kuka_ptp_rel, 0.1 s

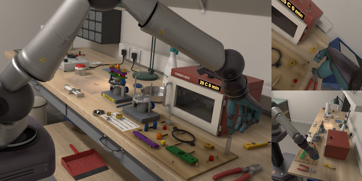R joints 40 39 12 79 22 33 -49, 621 -270 107, 0 0 -100, 100 0 0, 24, tips 15 27 124, 24 67 125, 6 67 125, -10 41 66, -21 39 59. Torso joints 666. Base. Camera -97 -702 456, 58 75 -31, 80 -59 7

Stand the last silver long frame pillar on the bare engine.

GRIP(24.4)
